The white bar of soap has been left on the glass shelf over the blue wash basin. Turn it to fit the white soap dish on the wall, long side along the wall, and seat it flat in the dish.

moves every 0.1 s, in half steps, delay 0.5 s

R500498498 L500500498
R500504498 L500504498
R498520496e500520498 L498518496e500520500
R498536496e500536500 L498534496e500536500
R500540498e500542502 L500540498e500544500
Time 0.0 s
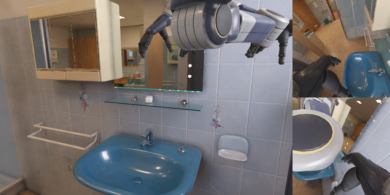C512 R605500418468595507451477584096t515488623i521606624m504606625r487607622l472604602e671518360 L511493442510597523598487513096t515512623i521394624m504394625r487393622l472396602e591478398

R500534500e500538504 L500536500e498540502
R500524498e500526502 L500524498e498528502
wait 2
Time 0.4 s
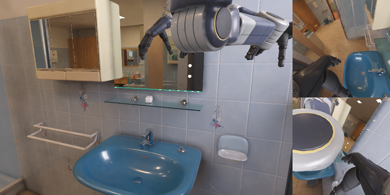C512 R605505418468595507451477584096t515488623i521606624m504606625r487607622l472604602e671523360 L511498442510597523598487513096t515512623i521394624m504394625r487393622l472396602e591483398

hold
hold
hold
hold
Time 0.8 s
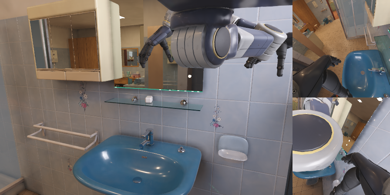C512 R605511418468595507451477584096t515488623i521606624m504606625r487607622l472604602e671529360 L511503442510597523598487512096t515512623i521394624m504394625r487393622l472396602e591488399

Li498500500m500513500r500505501
Li496500500m500539491r500528499l501515506
Li495500500m501557468r501560478l505546502
Lm502547454r502559452l507563478
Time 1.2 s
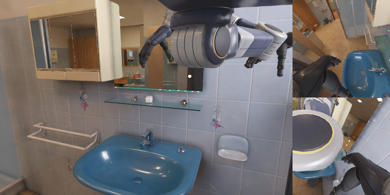C512 R605510418468595507451477584096t515488623i521606624m504606625r487607622l472604602e671528360 L511503442510597523598487512096t515512623i521394624m504394625r487393622l472396602e591488398

Li498500500m502523459r504535447l506548454
Ll504520457
Lr500500488l500501478
Ll501500496
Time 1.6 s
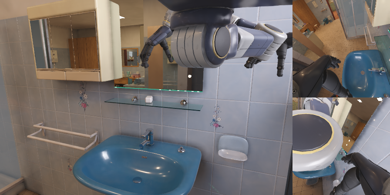C512 R605511418468595507451477584096t515488623i521606624m504606625r487607622l472604602e671528360 L511503442510597523598487512084t515512623i517394624m504433615r486425619l473414609e591488398

L496502504t500494501i499506501r500500499l500499497
L496512518t500488501i499511501
L493524537504502502500t500487501i500512501
L489536557508506503500t500487500i500513500
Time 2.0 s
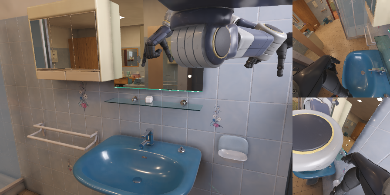C512 R605511418468595507451477584096t515488623i521606624m504606625r487607622l472604602e671528360 L511503442510597523598487513072t515512623i516395624m506456575r490460567l478462562e591488398

L486546571512508503500t500491500i500507500e487526515
L485552580516510503500t500491501i500510501m500500499r500500499e487528515
L485552584516510505500t500497500i500502500m500501500r500499500e483536518
L485552584517510507500t500492500i501508500r500500499e481540518
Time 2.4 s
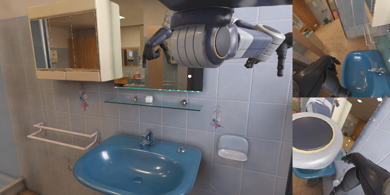C512 R605510418468595507451477584096t515488623i521606624m504606625r487607622l472604602e671528360 L511506447509597524599488512056t515502624i515405625m506456574r490460566l478461560e590490400

L487552583519510506500t501479497i502520497m500500497r500500498l501500498e481536516
L487552583518510504500t500501500i500501500m500499500r500500501l501500500
L485552584518510504500t499505500i499494500m500500501r500500501
L485554584518512504500t499511501m500500502
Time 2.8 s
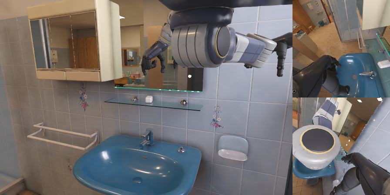C512 R605511418468595507451477584096t515488623i521606624m504606625r487607622l472604602e671529360 L508517465509594533599490503040t515491625i515416626m506456574r490460566l478461559e587497404

L487554583519512506500
L487554581519510506500e466534519
L489554579516510505500
L494554573512508503500
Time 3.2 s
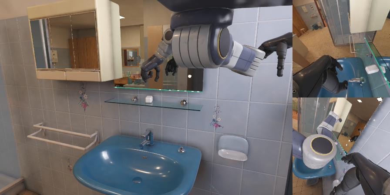C512 R605510418468595507452477584096t515488623i521606624m504606625r487607622l472604602e671529360 L505529485508589544600493495032t515486624i515421625m506456574r490460566l479461559e581505408

L497550560508504501500
L500538542
L500522524
R500498496 L501508508502500502500
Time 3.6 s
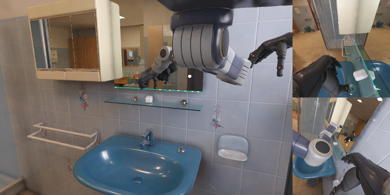C512 R605510418468595507451477584096t515488623i521606624m504606625r487607622l472604602e671529360 L502541504509584554599498486038t515490625i515417625m506456574r490460566l479461559e574512413

hold
hold
hold
hold
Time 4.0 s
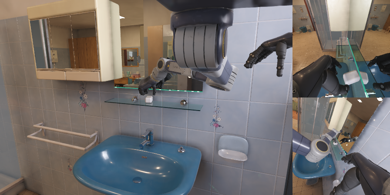C512 R605511418468595507451477584096t515488623i521606624m504606625r487607622l472604602e671529360 L502551515510582556599500484039t515490625i515417625m506456574r490460566l479461559e567517416

hold
L500496496
hold
hold
hold
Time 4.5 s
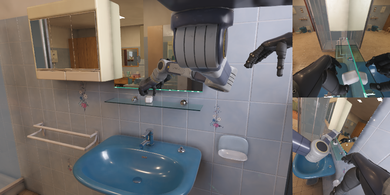C512 R605510418468595507451477584096t515488623i521606624m504606625r487607622l472604602e671528360 L502551515509582557599500484039t515490625i515417625m506456574r490460566l479461559e567517416

L503508506
L505516516
L506522520
L506524518
L503522512
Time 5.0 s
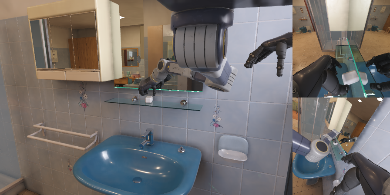C512 R605510418468595507451477584096t515488623i521606624m504606625r487607622l472604602e671528360 L502550515509582557599500484039t515490625i515417625m506456574r490460566l479461559e567517416

L503518508
L500508502
hold
hold
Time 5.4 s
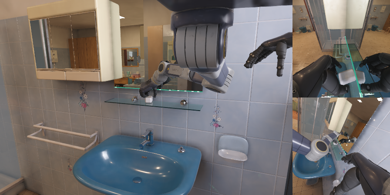C512 R605510418468595507451477584096t515488623i521606624m504606625r487607622l472604602e671528360 L503555519509582557599500484039t515490625i515417625m506456574r490460566l479461559e564519417

L502498496
hold
hold
L502498496
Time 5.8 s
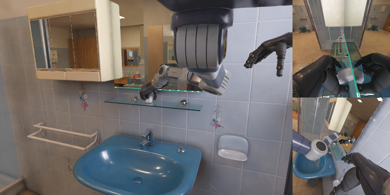C512 R605510418468595507451477584096t515488623i521606624m504606625r487607622l472604602e671528360 L503558521509582557599500484039t515490625i515417625m506456574r490460566l479461559e562520417

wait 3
Lt500494500i500506500
hold
hold
Lt500496500i500505500
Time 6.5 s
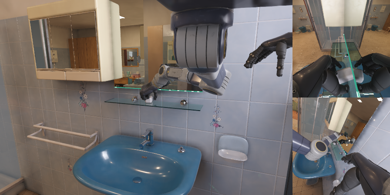C512 R605510418468595507451477584096t515488623i521606624m504606625r487607622l472604602e671528360 L503558521509582557599500484039t515490625i515417625m506456574r490460566l479461559e562520417

Lt500497500i500505500
Lt500496500
Lt500496500i500504500
Lt500495500i500505500
Lt500495500i500501500
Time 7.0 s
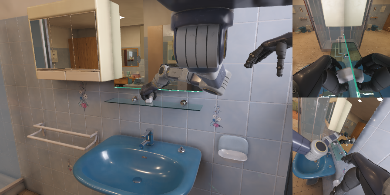C512 R605510418468595507451477584096t515488623i521606624m504606625r487607622l472604602e671528360 L503558521509582557599500484029t515484625i515423625m506456574r490460566l479461559e562520417

Lt501496499i501504499
Lt501488498i501511498m500500497r500500498l500500498
Lt501482495i502519495r500500497
L499490490t501480495i502520495m500500497l501500497e506490501
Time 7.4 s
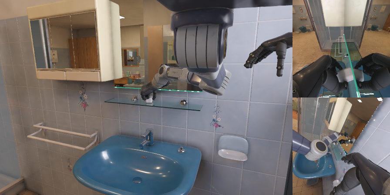C512 R605510418468595507451477584096t515488623i521606624m504606625r487607622l472604602e671528360 L503558521509582557599500484023t515479625i515427625m506456574r490460566l479461559e562520417

L502476480t502479495i503520495m500500497r500500497
L509466461500504500500t502480495m500500497r500500497l501499498
L518462436500508500500m500500497l500500498
L527464419500516500500i502520495m500500497r500500497l500500498
L534474413500526500500
L537486414500534500500m500500497r500499497l500499498
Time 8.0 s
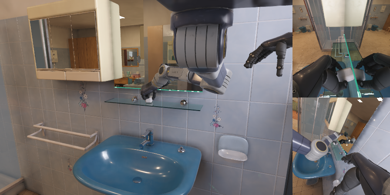C512 R605510418468595507451477584096t515488623i521606624m504606625r487607622l472604602e671528360 L503556519509582557599500484021t514478624i515428625m506456571r490460563l479461557e564519416

L539496418500536500500
L541504424500536500500m500500497r500499498l500499498
L544510428500538500500
L548516431500538500500e512534457
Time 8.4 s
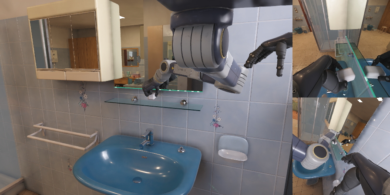C512 R605510418468595507451477584096t515488623i521606624m504606625r487607622l472604602e671528360 L509549503516582555596500472021t514478624i515429625m506456567r490460560l479460554e577518407

L552522435498538500500m500499499r499499499l500499499
L557528441498538498500
L559534445500538498500
L560538451500538500500r500498499
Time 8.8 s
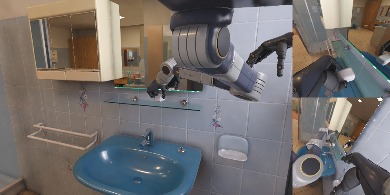C512 R605510418468595507451477584096t515488623i521606624m504606625r487607622l472604602e671528360 L519550486530582549585501447021t514478624i515429625m507456564r490459557l479459552e583525397

L560540456500538500500
L563544462500538498500e494530456
L565546468500536498500
L566548474498536500500
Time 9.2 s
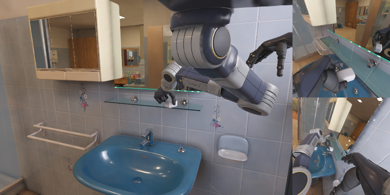C512 R605510418468595507451477584096t515488623i521606624m504606625r487607622l472604602e671528360 L532556473543582538566500425021t514478624i515429625m506455563r490458556l478458551e585533385

L566550478498536500500
L569550484500538498500
L567552490500538498500e487518485
L568552494500536500500
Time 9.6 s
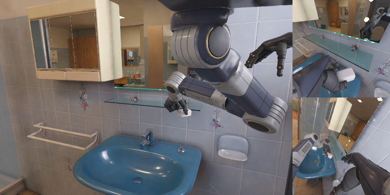C512 R605510418468595507451477584096t515488623i521606624m504606625r487607622l472604602e671528360 L549567463553582523539501408021t514478624i515429625m506455563r490457556l478458551e584541374

L568552498500536500500
L568552502500536500500
L567552506500536500500
L567552512502536500500
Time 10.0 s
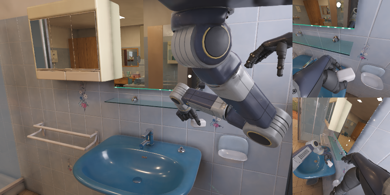C512 R605510418468595507451477584096t515488623i521606624m504606625r487607622l472604602e671528360 L562577460557582508515500401021t514478624i515429625m506455563r490457556l478458551e580546368

L568552516502534500500e490496541
L568552518500530498500e494490547
L566554522500526500500e492490549
L554548521502518500500e492490541
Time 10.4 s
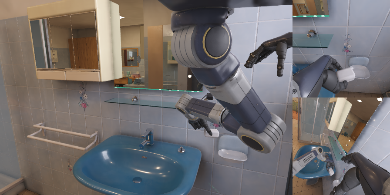C512 R605510418468595507451477584096t515488623i521606624m504606625r487607622l472604602e671528360 L580591460556582490483500402021t514478624i515429625m506455563r490457556l478458551e576550369

L535536515
L519520508
hold
hold
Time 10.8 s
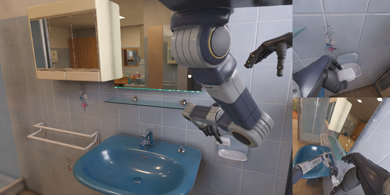C512 R605511418468595507452477584096t515488623i521606624m504606625r487607622l472604602e671529360 L594602464553582478462499407021t514478624i515429625m506455563r490457556l478458551e574549379

L498498498500500500500
hold
hold
hold
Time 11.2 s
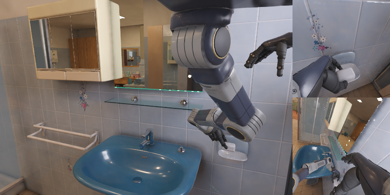C512 R605510418468595507451477584096t515488623i521606624m504606625r487607622l472604602e671528360 L599608466553582477459500409021t514478624i515429625m506455563r490457556l478458551e573548382

hold
L498498498
hold
L498498500
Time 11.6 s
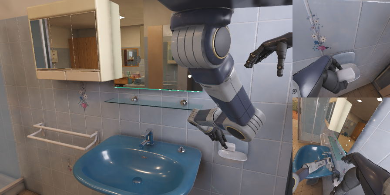C512 R605510418468595507451477584096t515488623i521606624m504606625r487607622l472604602e671528360 L599608466553582477459500409021t514478624i515429625m506455563r490457556l478458551e573548382

hold
L498498498
L500500498
L512508503
L525520510
L534538517
L536552521
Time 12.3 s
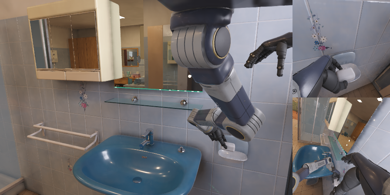C512 R605510418468595507451477584096t515488623i521606624m504606625r487607622l472604602e671528360 L599608467553582477459500409021t514478624i515429625m506455563r490457556l478458551e573548382

L525548516
L513536507
L504526502
L502516500
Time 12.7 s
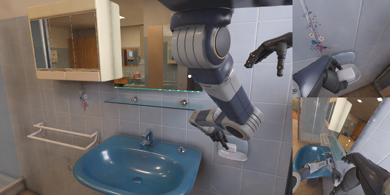C512 R605510418468595507451477584096t515488623i521606624m504606625r487607622l472604602e671528360 L603612468553582477459500409021t514478624i515429625m506455563r490457556l478458551e571547386

L500506498
hold
hold
L500500498t501490498i501511498
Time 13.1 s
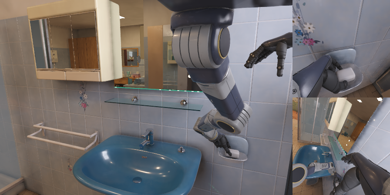C512 R605511418468595507452477584096t515488623i521606624m504606625r487607622l472604602e671528360 L608622472553581476459500409021t514478624i515429625m506455563r490457556l478458551e567546393

Lt500499500i500500501
Lt500501500i500498500
Lt500502500i500497500
Lt500503500i500497500
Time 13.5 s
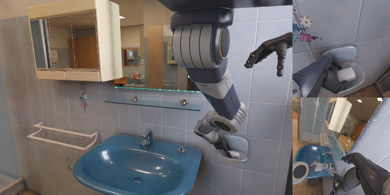C512 R605510418468595507451477584096t515488623i521606624m504606625r487607622l472604602e671528360 L608624472553582477459500409021t515478624i515429625m506455563r490457556l478458551e566546393

Li500498500
hold
Lt500501500m500501505r500501502l500500502
Lm500501506r500502506l500501504
Lm500500506r500502504l501503504
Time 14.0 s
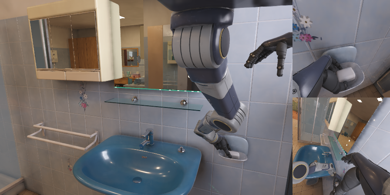C512 R605510418468595507451477584096t515488623i521606624m504606625r487607622l472604602e671528360 L608624472553582477459500409026t515481624i515425626m506455563r490457556l478458551e566546394

L498490496m500500506r500502507l501502505
L496474496m500500505l500500503
L491456491m500500504r500501505l500500503
L484440481r500500502e529498467
L471434464e530504453
